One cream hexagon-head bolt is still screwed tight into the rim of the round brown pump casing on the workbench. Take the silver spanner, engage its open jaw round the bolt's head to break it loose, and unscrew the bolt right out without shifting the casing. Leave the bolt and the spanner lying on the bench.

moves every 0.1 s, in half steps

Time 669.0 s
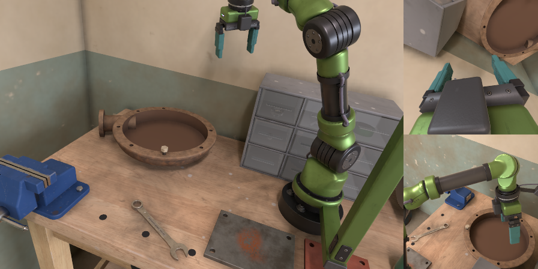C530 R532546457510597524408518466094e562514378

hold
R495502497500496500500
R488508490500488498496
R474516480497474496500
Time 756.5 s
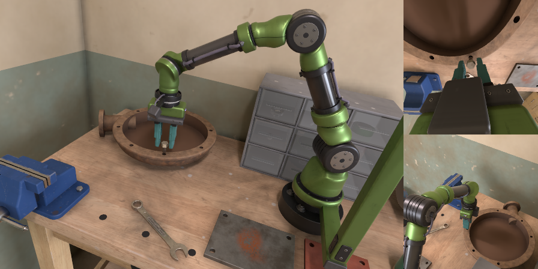C530 R488607413500600500598500481029e555517393

R500502500500620500500
R500502500500618500500
R500500500500616500500
R500500500500612500500
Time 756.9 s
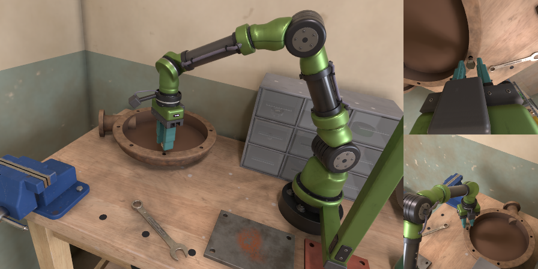C530 R488607413500600500547500412029e554517388

R500500500500602500471
R502500500500564500500
R500500500500524500500
hold
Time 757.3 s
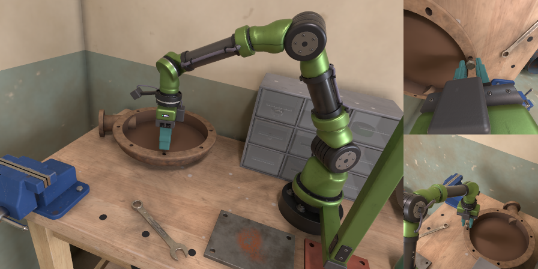C530 R488607413500600500499500400019e553518385

hold
hold
R500500498500494500500
R500500498500460500500
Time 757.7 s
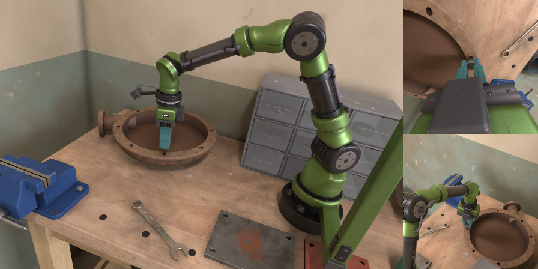C530 R488607413500600500500500400018e553518385

R500500498500420500500
R500500498500396500500
R500500498500386500500
R500500498500380500500
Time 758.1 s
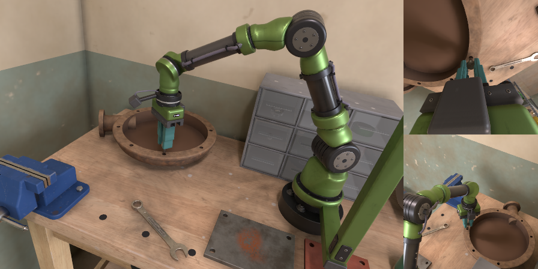C530 R488607413500600500565500424018e555517389

R500498498500380500500
R500498498500380500500
R500498498500380500500
R500498498500380500500
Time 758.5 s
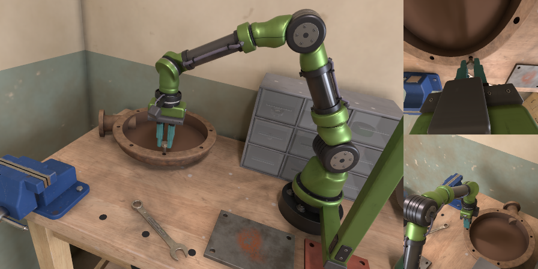C530 R488607413500600500600500503018e556517394

R500498498500380500500
R500498498500380500500
R500498498498380500500
R502498498498382500500
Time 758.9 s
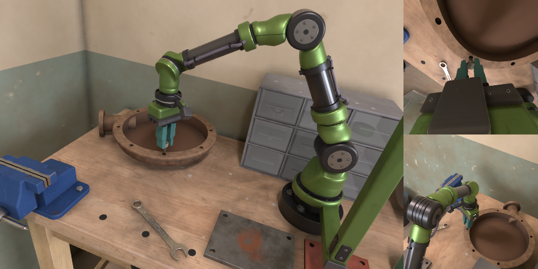C530 R488607413500600500559500580018e557516398

R502498498500382500500
R502496498500380500500
R502496498500380500500
R502496498500382500500
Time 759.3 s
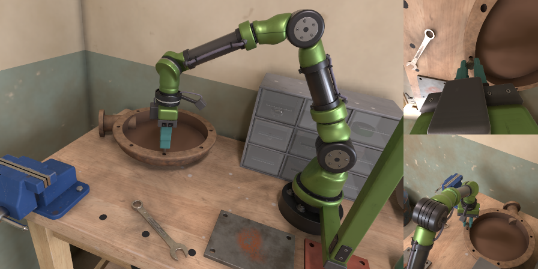C530 R488607413500600500474500597018e558516402

R502496500500382500500
R502496500500382500500
R500496500500382500500
R500496500500380500500
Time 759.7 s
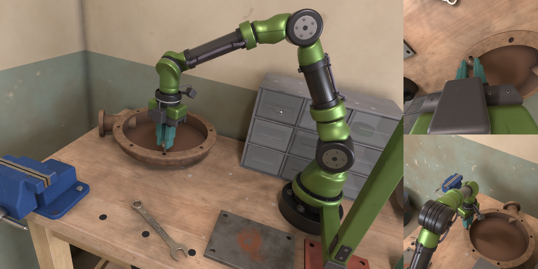C530 R488607413500600500409500541018e558517406

R500496500500382500500
R500496500500388500500
R500496500500398500500
R500496500500436500500
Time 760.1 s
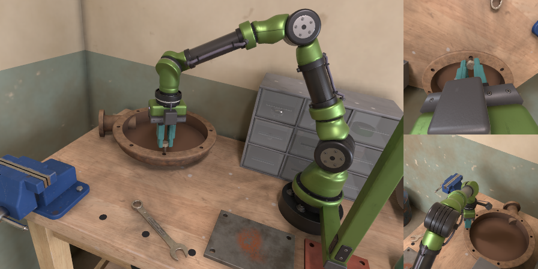C530 R488607413500600500408500460018e559518410

R500496500500476500500
hold
hold
R500500500
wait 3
R500500500500500500511
hold
